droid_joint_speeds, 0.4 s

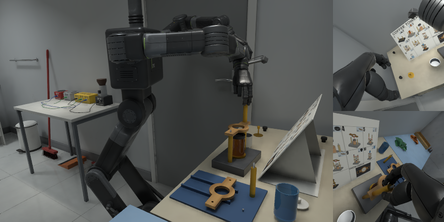R joints 92 -3 -103 71 82 -113 158, 466 -10 258, 1 -1 -100, 7 -100 1, 16, tips 15 30 125, 24 61 125, 7 61 125, -10 43 56, -22 42 51. L joints -30 118 37 115 96 -50 29, 450 289 417, 0 0 -100, -95 30 0, 70, tips 15 -4 124, 24 -89 126, 6 -90 126, -10 -40 66, -22 -39 59. Torso joints 374. Base. Camera 370 -1037 503, -23 94 -27, 97 23 -5

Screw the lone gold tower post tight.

[0.17, 0.39, -0.15, 0.90, -0.65, 0.64, -1.13, 0.76, 0.001, -0.008, -0.002, 0.000, 0.006, 0.000, 0.000, 0.006, 0.000, 0.000, -0.003, 0.005, -0.001, -0.003, 0.003, 0.00, 0.00, 0.00, 0.00, 0.00, 0.00, -0.01, 0.27, 0.000, 0.000, 0.000, 0.000, 0.000, 0.000, 0.000, 0.000, 0.000, 0.000, 0.000, 0.000, 0.000, 0.000, 0.000, -0.001, 0.000, 0.000, 0.000]
